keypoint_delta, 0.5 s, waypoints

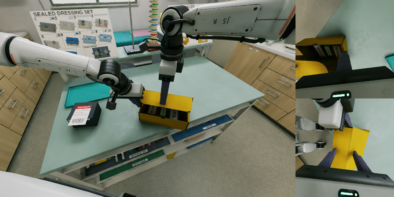R 70 319 333, 0 100 -1, 23 1 97, 70. L -41 416 365, 29 91 30, -95 22 24, 0. Base. Camera 506, 0 71 70, 100 0 0

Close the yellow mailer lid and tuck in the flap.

R495517485510511538509486527 L500514499498501497498502498 B500500500
